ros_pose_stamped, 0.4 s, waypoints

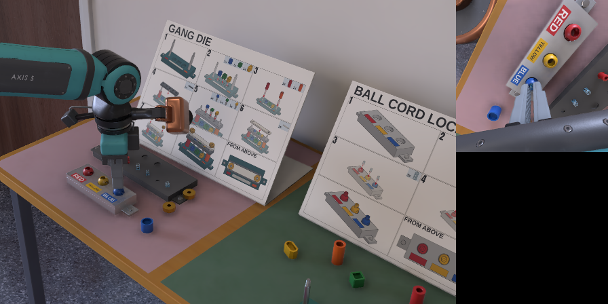R 500 -176 52, 0 0 -100, 85 53 0, 6. Camera -413 -825 837, 77 35 -54, 43 -90 3
pose: {position: {x: 0.5004, y: -0.1763, z: 0.0524}, orientation: {x: -0.487, y: -0.873, z: 0.002, w: 0.000}}
gripper: {position: 0.0064}

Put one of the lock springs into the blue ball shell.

pose: {position: {x: 0.5001, y: -0.1766, z: 0.0465}, orientation: {x: -0.488, y: -0.873, z: 0.002, w: 0.000}}
gripper: {position: 0.0264}
